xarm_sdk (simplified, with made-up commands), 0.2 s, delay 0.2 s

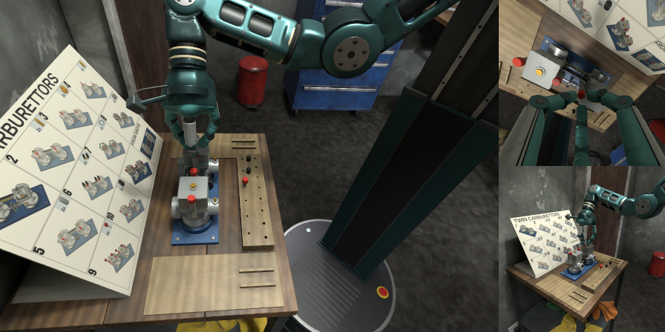R 434 -312 154, 0 0 -100, -62 -78 0, 18, tips 0 -17 152, 15 9 152, -15 9 152. Base. Camera 657 40 520, -52 -46 -72, -72 69 8
arm.set_servo_cartesian([434.3, -312.2, 153.8, -180.0, -0.2, -38.6])
arm.set_gripper_position(105)
arm.move_thumb(0.0, -17.3, 152.4)
arm.move_index(15.2, 8.8, 152.1)
arm.move_middle(-15.2, 8.8, 152.3)
base.move(0.0, 0.0, 0.0)

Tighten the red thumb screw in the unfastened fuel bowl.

arm.set_servo_cartesian([434.7, -312.6, 154.1, -179.7, -0.1, -35.3])
arm.set_gripper_position(101)
arm.move_thumb(0.0, -16.1, 152.5)
arm.move_index(14.2, 8.2, 152.2)
arm.move_middle(-14.6, 8.1, 152.4)
